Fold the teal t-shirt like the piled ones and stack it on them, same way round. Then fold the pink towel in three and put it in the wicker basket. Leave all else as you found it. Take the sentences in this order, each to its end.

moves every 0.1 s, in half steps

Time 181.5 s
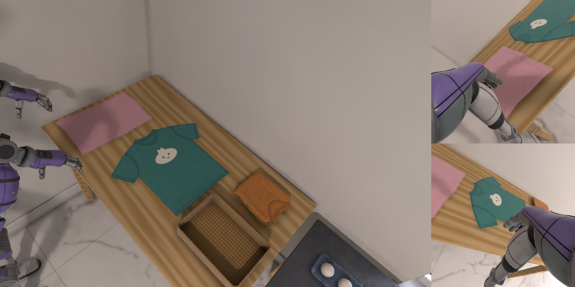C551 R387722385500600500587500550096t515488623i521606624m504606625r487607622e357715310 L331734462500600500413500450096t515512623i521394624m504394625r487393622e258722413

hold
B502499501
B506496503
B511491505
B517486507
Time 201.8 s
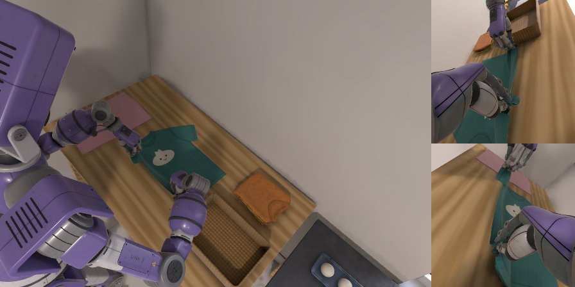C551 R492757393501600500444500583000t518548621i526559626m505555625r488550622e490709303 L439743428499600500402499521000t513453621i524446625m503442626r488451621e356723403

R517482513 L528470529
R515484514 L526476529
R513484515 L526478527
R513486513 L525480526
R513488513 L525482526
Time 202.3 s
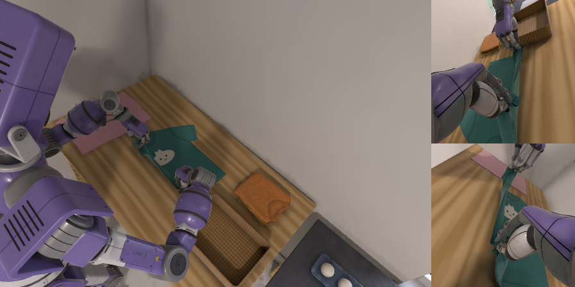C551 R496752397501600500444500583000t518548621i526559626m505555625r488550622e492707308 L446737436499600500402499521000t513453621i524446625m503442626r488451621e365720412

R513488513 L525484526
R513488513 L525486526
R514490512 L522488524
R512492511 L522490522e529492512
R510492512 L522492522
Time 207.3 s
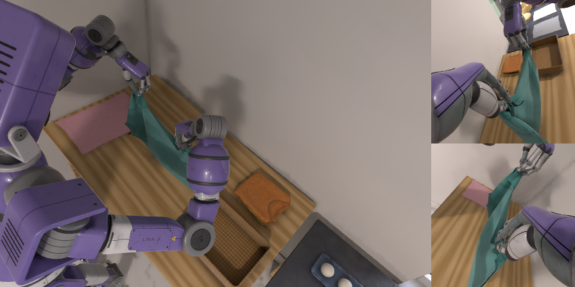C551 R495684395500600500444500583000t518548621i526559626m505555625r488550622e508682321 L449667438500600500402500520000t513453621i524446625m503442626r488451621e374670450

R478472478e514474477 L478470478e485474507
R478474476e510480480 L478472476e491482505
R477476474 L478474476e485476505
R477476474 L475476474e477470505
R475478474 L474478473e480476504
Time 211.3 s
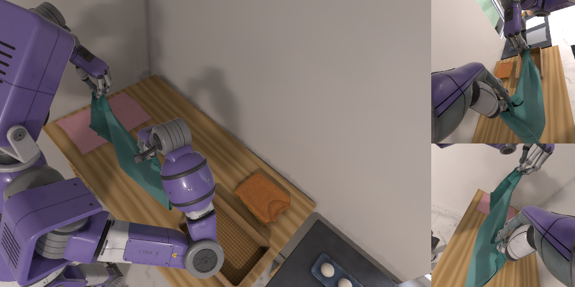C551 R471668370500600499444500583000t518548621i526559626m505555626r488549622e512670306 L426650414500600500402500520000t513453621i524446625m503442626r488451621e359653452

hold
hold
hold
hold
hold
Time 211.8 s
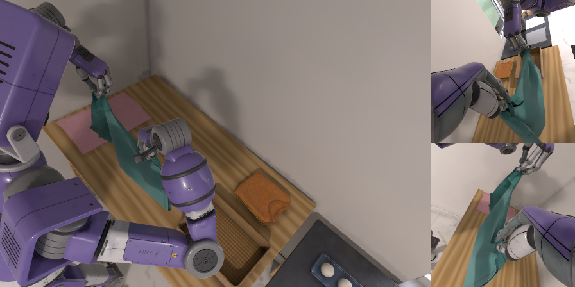C551 R471668370500600499444500583000t518548621i526559626m505555626r488549622e512670306 L426650414500600500402500520000t513453621i524446625m503442626r488451621e359653452

hold
hold
hold
hold
hold
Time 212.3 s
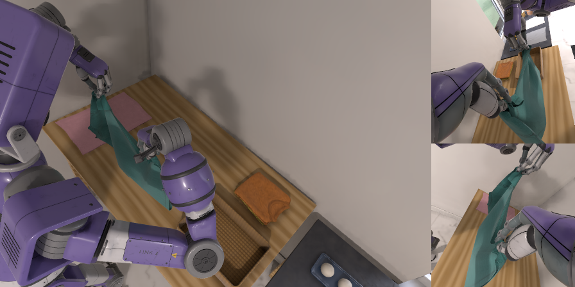C551 R471668370500600499444500583000t518548621i526559626m505555626r488549622e512670306 L426650414500600500402500520000t513453621i524446625m503442626r488451621e359653452

hold
hold
hold
hold
hold
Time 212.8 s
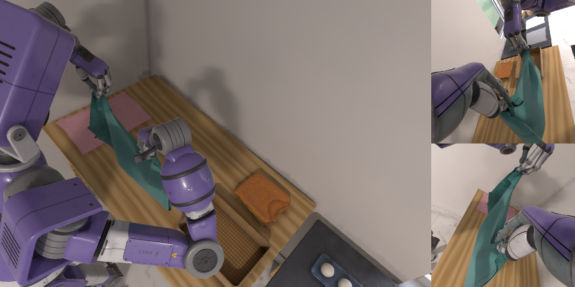C551 R471668370500600499444500583000t518548621i526559626m505555626r488549622e512670306 L426650414500600500402500520000t513453621i524446625m503442626r488451621e359653452

hold
hold
hold
hold
hold
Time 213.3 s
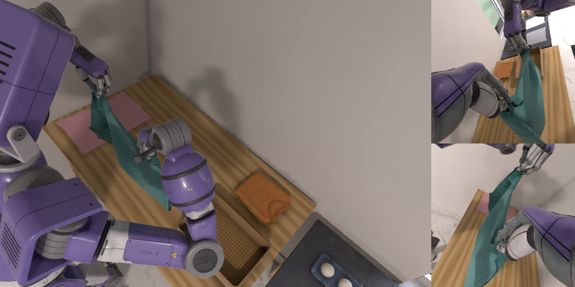C551 R471668370500600499444500583000t518548621i526559626m505555626r488549622e512670306 L426650414500600500402500520000t513453621i524446625m503442626r488451621e359653452

hold
hold
hold
hold
hold
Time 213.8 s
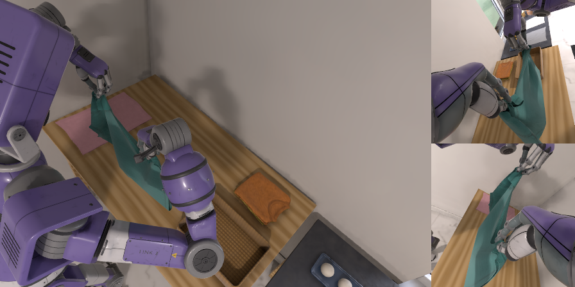C551 R471668370500600499444500583000t518548621i526559626m505555626r488549622e512670306 L426650414500600500402500520000t513453621i524446625m503442626r488451621e359653452

hold
R493510492 L491510492
R484520484 L484520484
R482524483 L482524483
R484524484 L485524486
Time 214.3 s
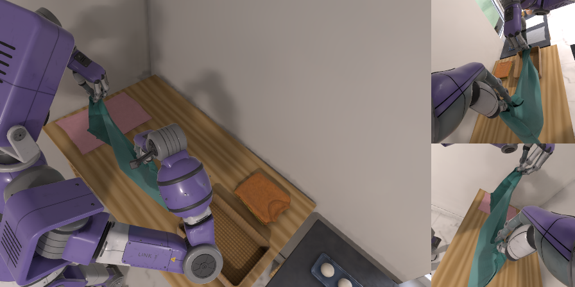C551 R469671368500600499444500583000t518548621i526559626m505555626r488549622e512672302 L423654411500600500402500520000t513453621i524446625m503442626r488451621e356654452

R487524487 L488526489
R491524490 L491524490
R491524490 L493522492
R493522492 L494522494
R496520495502500499500 L496522495500502500500
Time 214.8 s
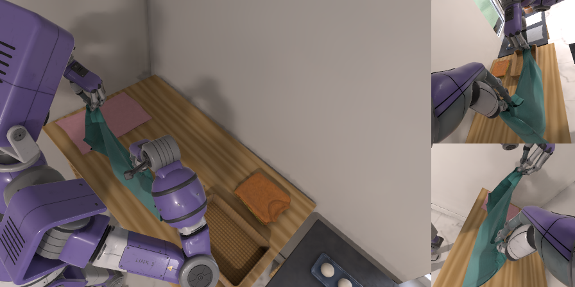C551 R466678365500600499444500583000t518548621i526559626m505555626r488549622e510675297 L420660409500600500402500520000t513453621i524446625m503442626r488451621e351658451

R497520499 L497520499
R503520503 L501518504
R507518508 L507516508
R513516515 L515516514
R519514521 L521514520
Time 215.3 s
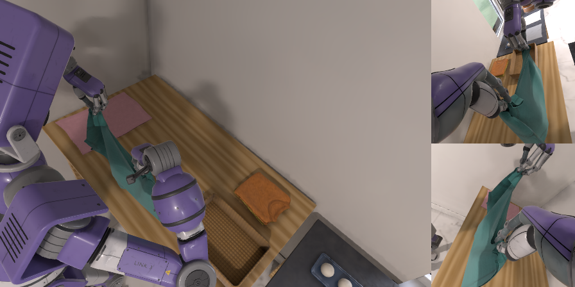C551 R467683367500600500444500583000t518548621i526559626m505555626r488549622e509678295 L422665410500600500402500521000t513453621i524446625m503442626r488451621e348661450

R525514526 L526514527
R531514530 L529514531
R531516532 L532516534
R532516534 L532516534
R532516534 L531516532
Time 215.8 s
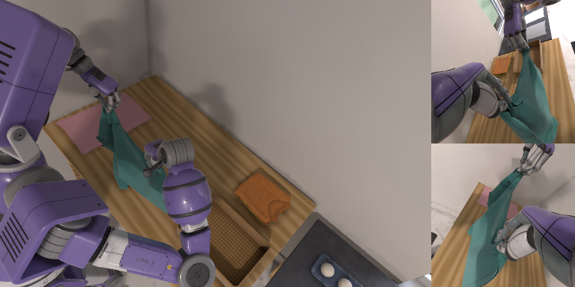C551 R475687375500600500444500583000t518548621i526559626m505555626r488549622e508681299 L430670418500600500402500521000t513453621i524446625m503442626r488451621e352665450

R529518531 L529518531
R528520529 L528522529
R526522527 L525522526
R525524526 L525524526
R524524524 L523524526
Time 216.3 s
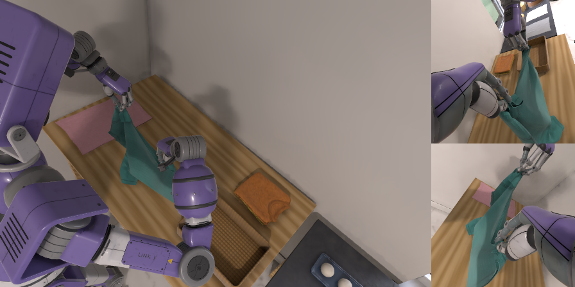C551 R483693383500600500444500583000t518548621i526559626m505555626r488549622e508684303 L437675426500600500402500521000t513453621i524446625m503442626r488451621e355668450

R523526526 L525526526
R523526526 L524526524
R522528524 L522528524
R522526522 L522526522
R522526522 L522524522
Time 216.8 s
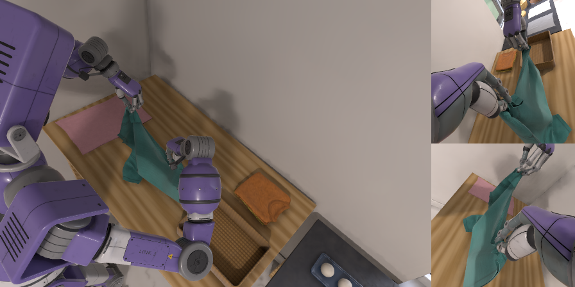C551 R489700390500600500444500583000t518548621i526559626m505555626r488549622e506686306 L444683433500600500402500521000t513453621i524446625m503442626r488451621e358672449

R522526522 L522526522
R522526522501500497500 L520526523502500499500
R520524523503500497500 L519524521503500497500
R519522521504500494500 L519522519504500494500
R519522519504500494500 L519522519504500494500
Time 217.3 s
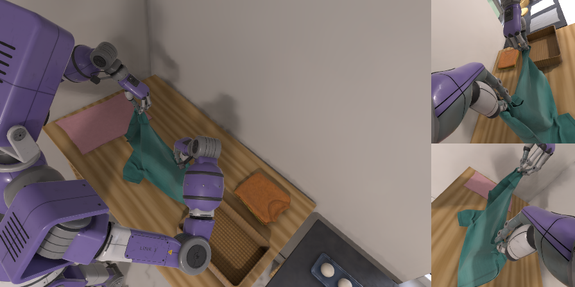C551 R495707396502600502444500583000t518548621i526559626m505555626r488549622e505688310 L450690439502600502402501521000t513453621i524446625m503442626r488451621e361676448

R518522517505500496500 L517522520505500496500
R518524517505500496500 L519524519505498496500
R516520518 L518522515505500496500
R516520516503500497500 L516520516503500497500
R516518516504500494500 L514518517503500497500
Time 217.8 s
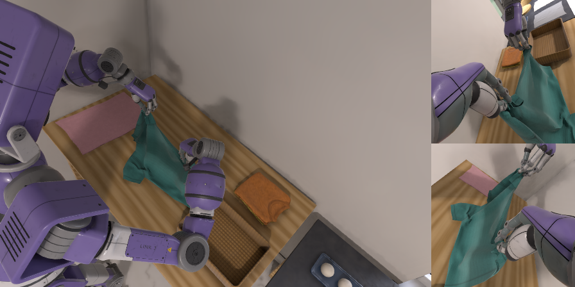C551 R500713401505600505444498583000t518548621i526559626m505555626r488549622e504690312 L455696444505600505402504521000t513453621i524446625m503442626r488451621e362679448

R513520515 L514518517503500497500
R513518513503500497500 L513518513503500497500
R513518515503500497500 L513520513503500497500
R513518515503500497500 L513518513505500496500
R513518513503500497500 L513518513
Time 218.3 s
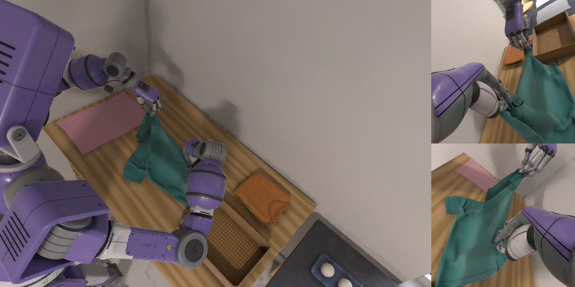C551 R504718405508599508443498582000t518548621i526559626m505555626r488549622e503692314 L458701448508599509402506521000t513453621i524446625m503442626r488451621e363681447

R513518513503500497500 L513516513503500497500
R512516511503500497500 L513516513503500497500
R506508506
L503502501
R500500500
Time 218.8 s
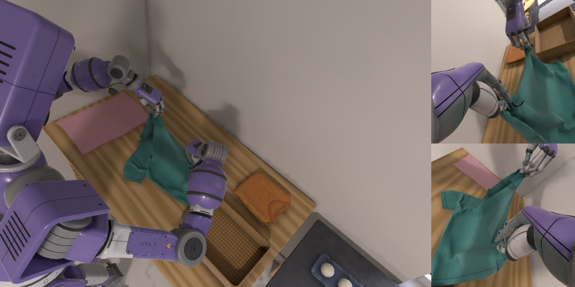C551 R506721407510599510443497582000t518548621i526559626m505555626r488549622e502693315 L461704451509599510403507521000t513453621i524446625m503442626r488451621e364682446

R500500500 L500500500
hold
hold
hold
hold
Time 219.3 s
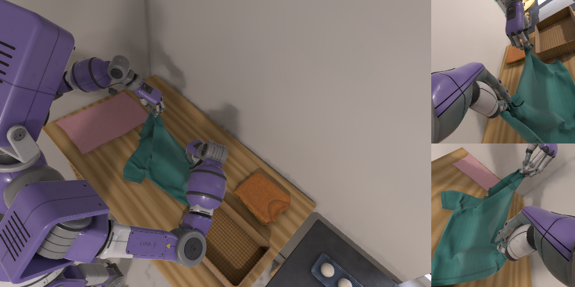C551 R506721407510599510443497582000t518548621i526559626m505555626r488549622e502693315 L461704451509599510403507521000t513453621i524446625m503442626r488451621e364682446

hold
hold
hold
R500498500 L500498500
R500496500 L500496500
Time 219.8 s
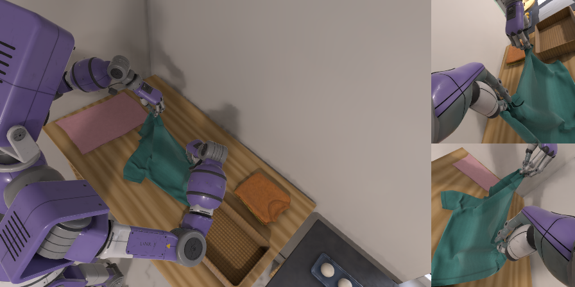C551 R506721407510599510443497582000t518548621i526559626m505555626r488549622e502693315 L461704451509599510403507521000t513453621i524446625m503442626r488451621e364682446

Re507510502 Le501504508
Re511518503 L500498500e502512512
R500500500e514522504 Le504518513
Re514520506 Le507518515
Re516524505 L500496500e509522514
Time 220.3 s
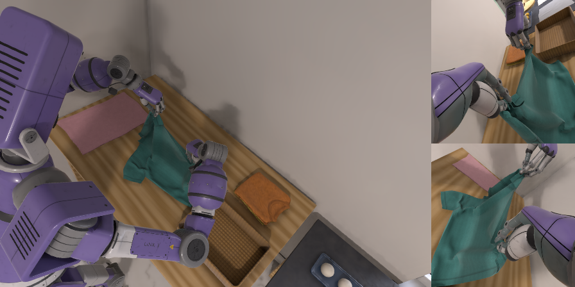C551 R506721407510599510443497582000t518548621i526559626m505555626r488549622e505697316 L461704450509599510403507521000t513453621i524446625m503442626r488451621e365686449

Re517526507 Le510526518
Re518530509 Le512528517
Re519532513 Le514530519
Re519532513 L500496500e516528518
Re517532513 Le516530516
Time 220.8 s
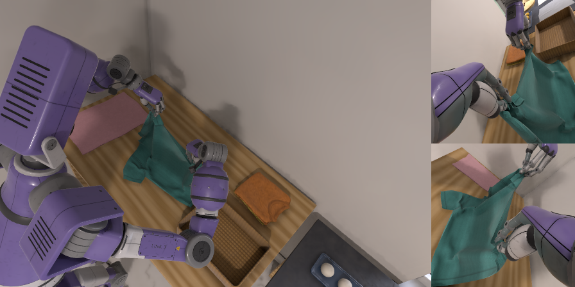C551 R506721407510599510443497582000t518548621i526559626m505555626r488549622e510705319 L461704451509599510403507521000t513453621i524446625m503442626r488451621e369693454

Re517530513 L500498500e518528515
Re516528516 Le518528515
Re514528517 L500500500e517526513
Re513526515 Le516524512
R500500500e513524515 Le518522511
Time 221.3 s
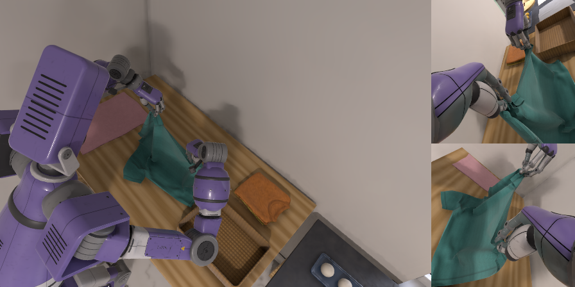C551 R506721407510599510443497582000t518548621i526559626m505555626r488549622e514713323 L461704451509599510403507521000t513453621i524446625m503442626r488451621e374701457

Re511524515 Le518522511
Re511524515 Le518522509
Re511522515 L500500500e518520509
R500502500e509520514 L500502500e515518508
Re507516510 Le513514506
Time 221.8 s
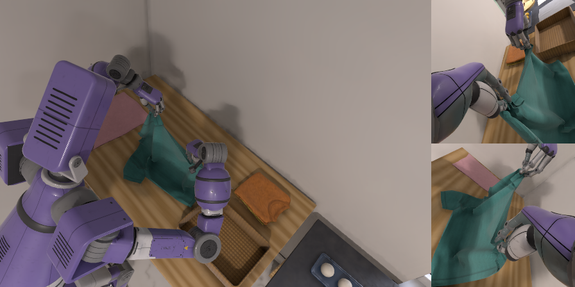C551 R506721407510599510443497582000t518548621i526559626m505555626r488549622e517719327 L461704451509599510403507521000t513453621i524446625m503442626r488451621e379706460

Re505510509 Le508510504
R500502500e504508507 L500502500e505508503
Re503506503 Le504506501
R500504500
hold
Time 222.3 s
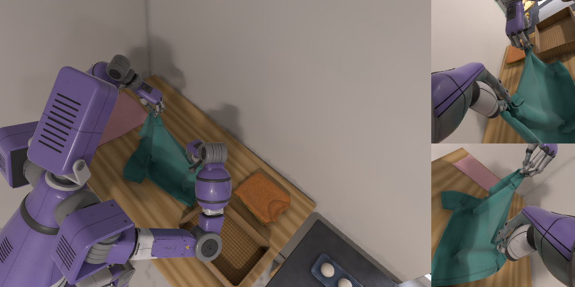C551 R506721407510599510443497582000t518548621i526559626m505555626r488549622e518721329 L461704451510599510403507521000t513453621i524446625m503442626r488451621e381708461

hold
hold
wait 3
R506504504 L506506506
R510510512 L515508514
R513512513 L518510517
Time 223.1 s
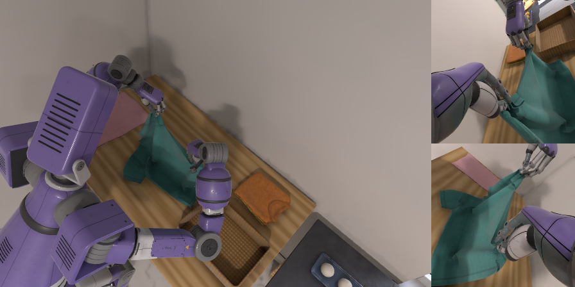C551 R507722408510599510443497582000t518548621i526559626m505555626r488549622e518722329 L462705452509599510403507521000t513453621i524446625m503442626r488451621e382708461

R513512513 L516510518501500497500
R513514513502500499500 L516510518
R513514515 L518512517
R516514516501502497500 L521512519
R516514516 L520512523502498499500
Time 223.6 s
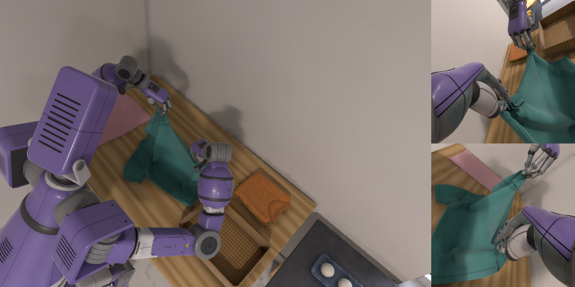C551 R511726412511599511444497583000t518548621i526559626m505555626r488549622e517722331 L467708457510599510403508521000t513453621i524446625m503442626r488451621e384710460

R516516516 L520512523
R516516518 L522514522501500497500
R519518519502500499500 L525516526
R519518521 L525516526
R519520521 L525516526
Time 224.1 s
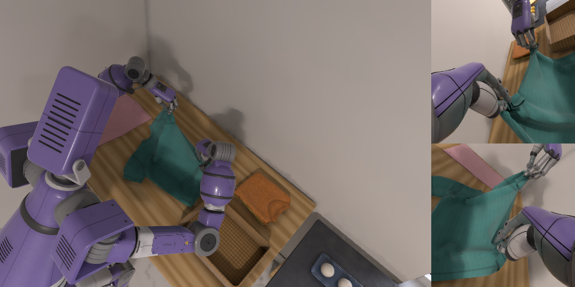C551 R516730417511599512444496583000t518548621i526559626m505555626r488549622e516723333 L474711464511599511403509521000t513453621i524446625m503442626r488451621e388711459

R521518520501500497500 L526516527501500497500
R521518520 L526518529
R519520521 L526518527502500499500
R519520521 L526518527
R521518520 L526518527
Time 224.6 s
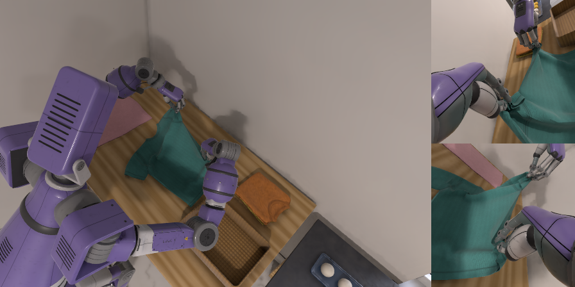C551 R522736423512599512444497583000t518548621i526559626m505555626r488549622e515723337 L481716471512599512403509521000t513453621i524446625m503442626r488451621e393711458

R519518519 L525516526
R519520519 L525516526
R519518519 L525516526
R517516520 L522516524
R516516518 L522516522
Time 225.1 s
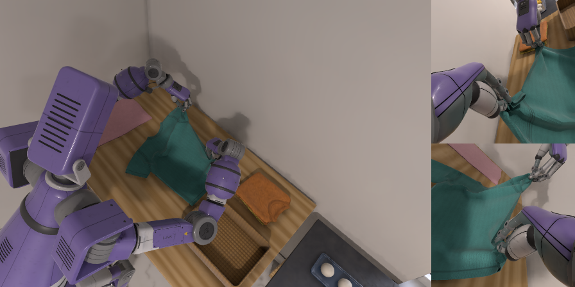C551 R527741429512599512444497583000t518548621i526559626m505555626r488549622e514723342 L488721478512599512403509521000t513453621i524446625m503442626r488451621e399710457

R516514516 L519514521
R515514514 L519514519
R515514514 L518514517
R513514515 L516512516
R513512513 L516512518
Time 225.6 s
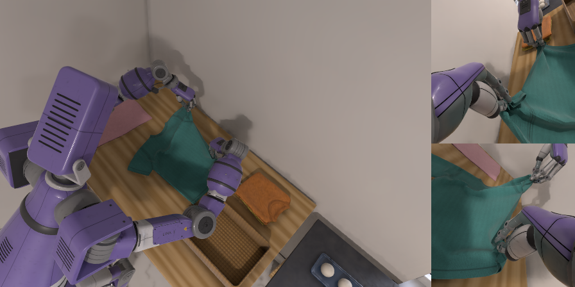C551 R531745433512599512444497583000t518548621i526559626m505555626r488549622e513721346 L493725484512599512403509521000t513453621i524446625m503442626r488451621e405709455

R512510511 L516512516
R510510512 L515510514
R507506508 L509504510
hold
R499500498 L498500501
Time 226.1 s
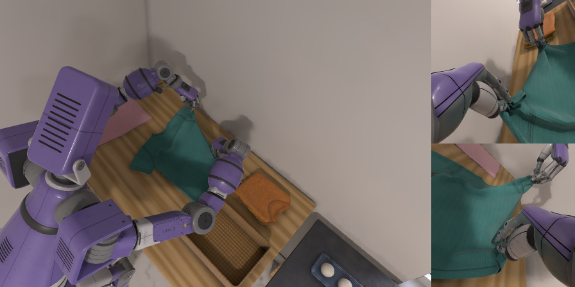C551 R533747435512599512444497583000t518548621i526559626m505555626r488549622e512720349 L496727487512599512403509521000t513453621i524446625m503442626r488451621e408707454

hold
hold
hold
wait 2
R504506505502500499500 L503508503501500497500
R509512510 L506514506
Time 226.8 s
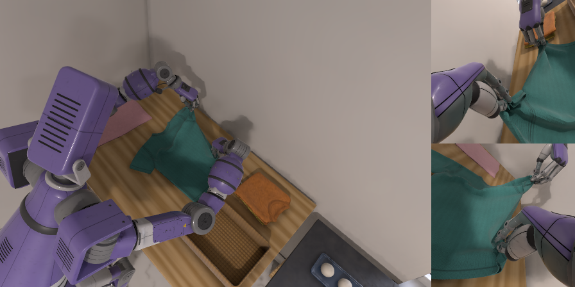C551 R534748435512598513444496583000t518548621i526559626m505555626r488549622e512721349 L496728487513598513403510521000t513453621i524446625m503442627r488451621e408708454

R512516511501500497500 L507518508502500499500
R511516513503500497500 L509518508503500497500
R511516513503500497500 L509522508503500497500
R513518515503500497500 L509524510503498497500
R516520516505500496500 L510526512503500497500
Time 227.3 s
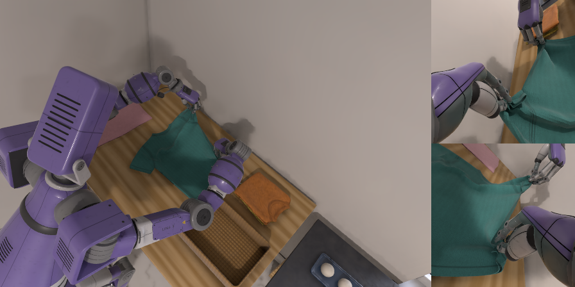C551 R537752439514598515444495582000t518548621i526559626m505555626r488549622e510720352 L498734490515598515403512521000t512453621i524446625m503442627r488451621e409710453

R516522518505500496500 L512526511505500496500
R516524518503500495500 L512526511505500496500
R516522516503500495500 L510528512503500497500
R516524516505500496500 L511530513503500497500
R518522517505502496500 L512528511505500496500
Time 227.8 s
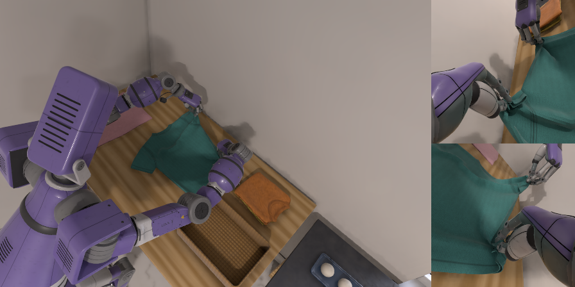C551 R542759444518597519444494582000t518548621i526559626m505555626r488549622e508719357 L502741493518597519403514522000t512453621i524446625m503442627r488451621e411712451

R516520518503500497500 L511526509505500496500
R513518515503500497500 L508524512503500497500
R513518515503500497500 L507522510503500497500
R513516513503500497500 L509518508503500497500
R513514513503500497500 L509518508
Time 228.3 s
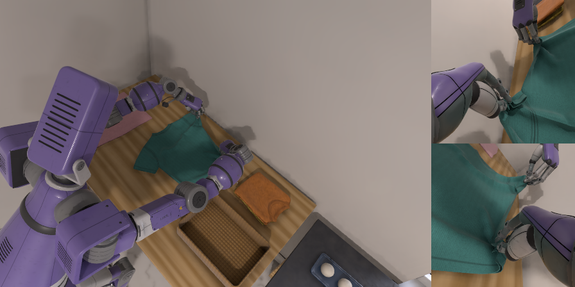C551 R546764448520595522443493582000t518548621i526559626m505555626r488549622e505714364 L504748496521595521404516522000t513453621i524446625m503442627r488451621e414714450

R509512510 L506514506501500497500
R504508505501500497500 L503508503
L501504502502500499500
L502500499
R500500500
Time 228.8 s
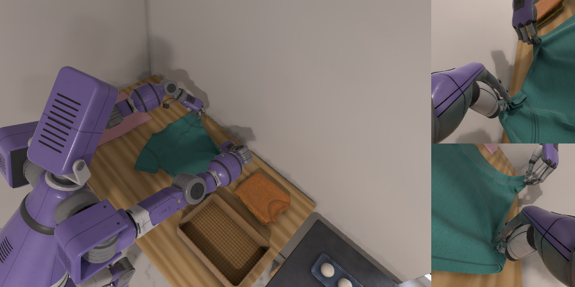C551 R547765449521595523443493582000t518548621i526559626m505555626r488549622e502708369 L505749496522595523404517522000t513453621i524446625m503442627r488451621e415714449

hold
hold
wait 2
R499498498498500501500e504510492 L494496494498500501500
R499496496e509524482 L487492487497500503500
R496498495498500501500e511524482 L484492484497500503500
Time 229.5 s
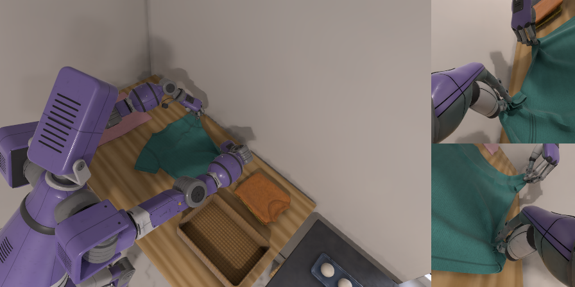C551 R546765449521595522443494582000t518548621i526559626m505555626r488549622e503710368 L503748495520596521404516522000t513453621i524446625m503442627r488451621e413715450

R497496497e508516487 L486492481497500503500
R496498495498500501500 L486494481497500503500
R496498495499500503500 L484496482497500503500
R496498495499500503500 L483496480495500504500e478504509
R496498495 L483496480495500504500
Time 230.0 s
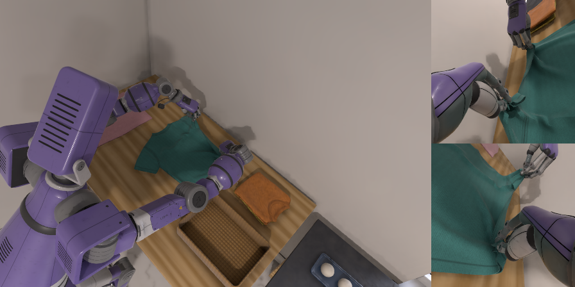C551 R545764447520596521443494582000t518548621i526559626m505555626r488549622e505714364 L499746489517597518403514521000t512453621i524446625m503442627r488451621e407718452

R496500495498500501500 L484498478497500503500
R496500495496500501500 L484500476496500506500
R496500495 L483500478496500506500
R496500495499500503500 L483500478495500504500
R496502493499500503500 L481504474495500504500
